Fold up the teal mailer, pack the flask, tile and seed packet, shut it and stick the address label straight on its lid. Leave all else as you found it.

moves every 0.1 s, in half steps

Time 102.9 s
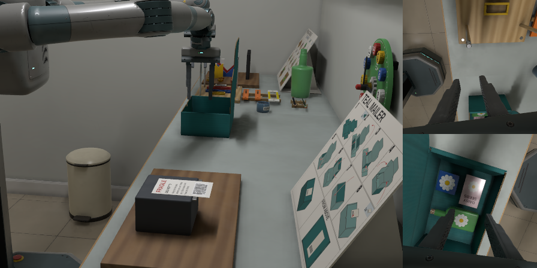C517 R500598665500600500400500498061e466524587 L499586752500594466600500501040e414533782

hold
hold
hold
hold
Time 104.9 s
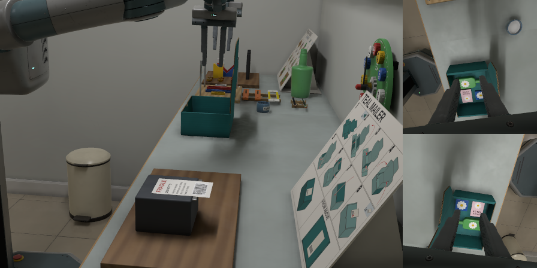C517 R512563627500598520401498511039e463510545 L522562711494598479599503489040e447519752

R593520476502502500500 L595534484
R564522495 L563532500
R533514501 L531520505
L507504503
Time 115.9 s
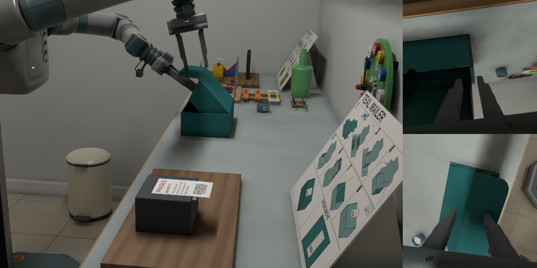C517 R498572663522597500403522502056e461499581 L496597698582556490510502599030e410549783

L531476578495504517500
L569468563490508528500
L597464536486510539500e531448491
L613464509485512543500e576448469
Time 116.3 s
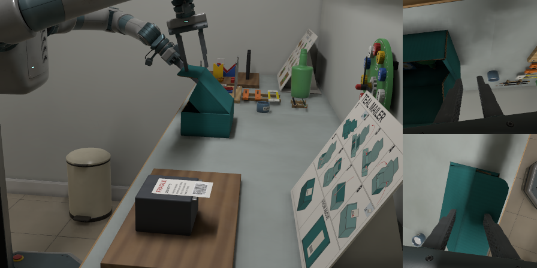C517 R498572663523597500403523502056e461499581 L505593710573567485513508599030e404541786

Re499500506 L620472478484514547500e614458444
L620486441482514552500e644470417
L613498412481516554500
L600508394483514554500
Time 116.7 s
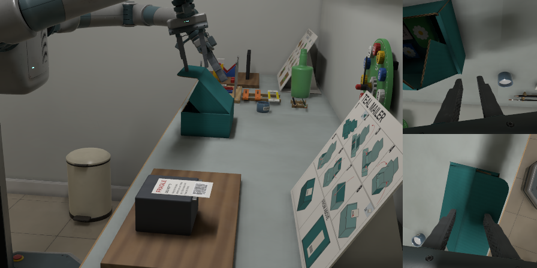C517 R498572663522597500403522502056e461498581 L526590704549583472516522596030e426535774

L584516384483514554500
R498498498 L553524369483514554500
L524536354481516556500
L496552353483514554500
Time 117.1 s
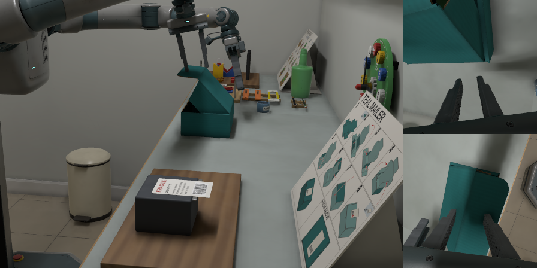C517 R498572663522597500403522502056e461498581 L538594683517590460515538591030e451536749

L481562361486512547500
L477576388491508530500
L476582419496504515500
L470562456
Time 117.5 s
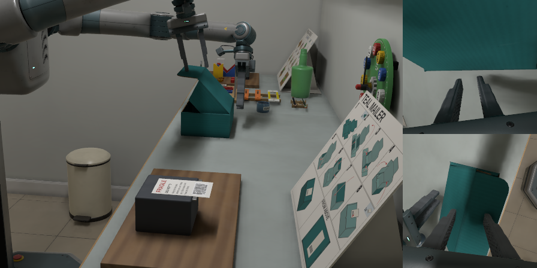C517 R498572663522597500403522502056e461498581 L535607662494588454511547588030e461544730

L466532481
L473508496500500500500
hold
hold
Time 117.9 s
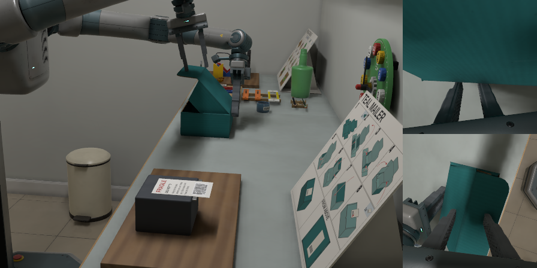C517 R498572664522597500403522502056e461498581 L531611660494588454511547588030e460546732

hold
R499520494500500498500
R497538494499500496500
R499544494501500492500
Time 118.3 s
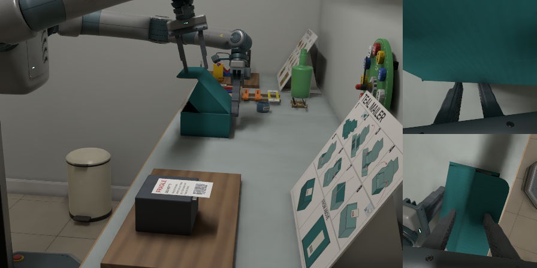C517 R497575663523597500403523502057e462499581 L531611660494588454511547588030e460546732

R503538493500498488500
R507532495500498488500
R509534494500500486500
R507540495500500486500
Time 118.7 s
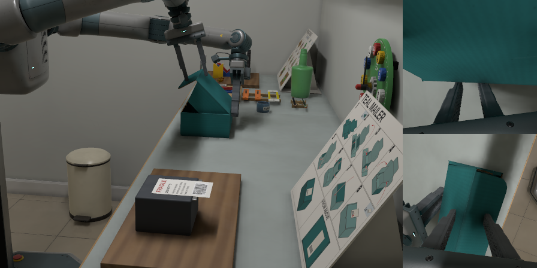C517 R498580663528596500404528501057e462501581 L531611660494588454511547588030e460546732

R503546495500500486500
R503550495499500480500
R504550497500500476500
R502548498499500472500
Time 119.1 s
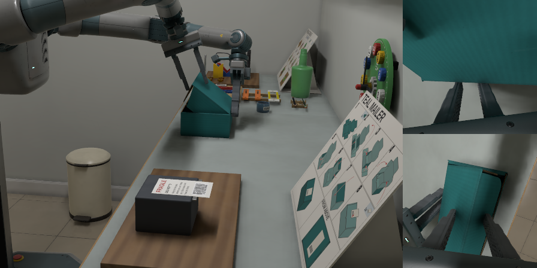C517 R499588663538593499407538502057e463503582 L531611660494588454511547588030e460546732

R500544498500498474500e499508520
R496538499499498480500
R494530499500500488500
R491524497500500498500
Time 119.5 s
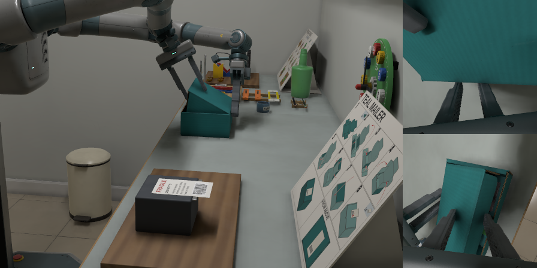C517 R498595663548588499412548501057e462503585 L531611660494588454511547588030e460546732

R491520497501500506500
R493516497
R498510498501500506500
R500504498
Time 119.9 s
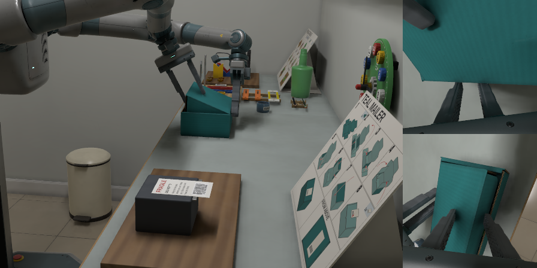C517 R497597663546589500411546501057e463505584 L531611660494588454511547588030e460546732

hold
hold
R495504495499498518503
R489508494498496535500
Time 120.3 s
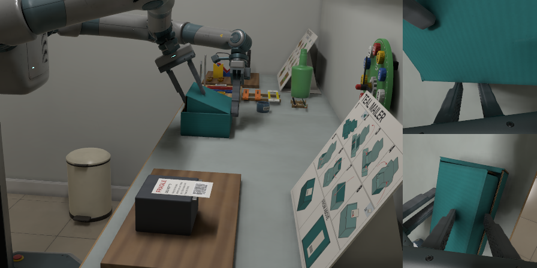C517 R496597663544590500410544501061e463506584 L531611660494588454511547588030e460546732

R485514494500496549500
R483518497501498553500
R488522498500500549500
R490524500501500542500
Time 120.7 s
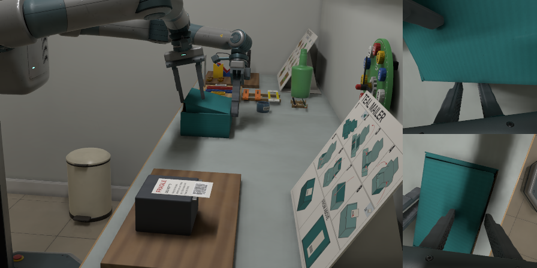C517 R495600663517598500402517500060e465513582 L531611660494588454511547588030e460546732

R492526499499500533500
R494526499500500524500
R496520499
R496510499501498508500
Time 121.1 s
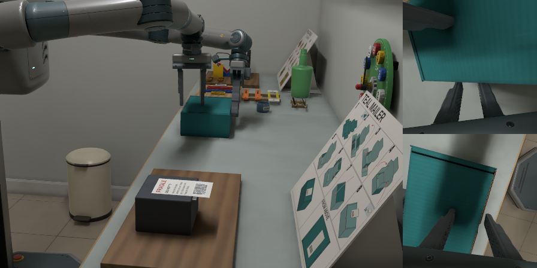C517 R494604663501600500400501500060e466520584 L531611660494588454511547588030e460546732

hold
hold
R496502499500500500500
hold
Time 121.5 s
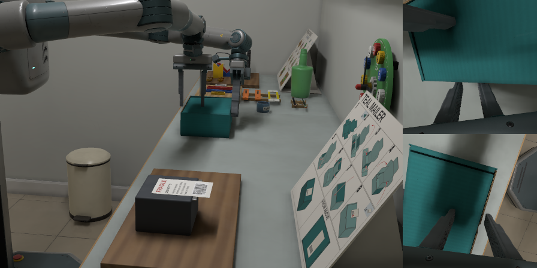C517 R494604663500600500400500499061e466520583 L531611660494588454511547588030e460546732

hold
hold
R499468470500500502489 L508454523
R500440437501502504500 L517416552
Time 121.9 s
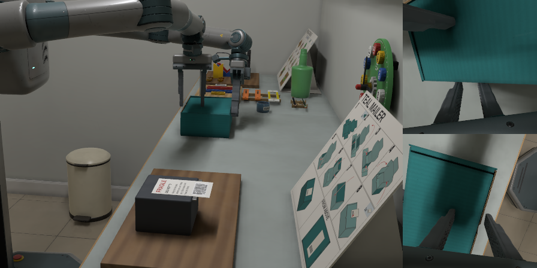C517 R494604662500600500400500499050e466520583 L531610661494588454511547588030e460545732

R504432394501502504500 L513398587
R502448366501502506500 L496412610
R505466347501504506500 L481434629
R506474343499504506500e487486364 L475448640
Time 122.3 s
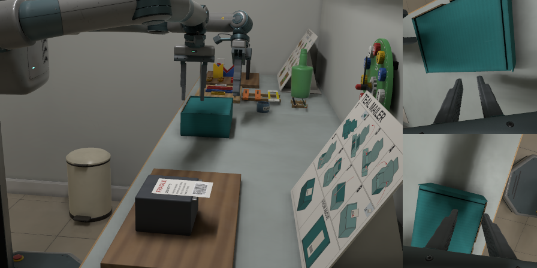C517 R495594642498600501400498501050e466514563 L532595678494588454511547588030e456538740

R506474341499504506500e479486366 L469458643
R503474339499502508500e472486371 L467458643
R503476339499502508500e466494372 L467458643
R503476339499502506500 L467458643
